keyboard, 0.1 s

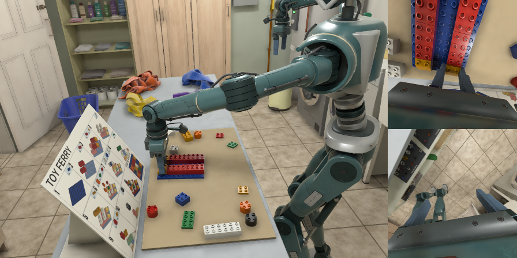R 404 394 1536, 0 100 0, 52 0 85, 110. L -140 608 876, 3 100 -3, -4 -3 -100, 31. Base. Camera 644, -3 47 88, 100 5 0

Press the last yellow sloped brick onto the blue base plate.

L> f3 s1 i1 j1 x10
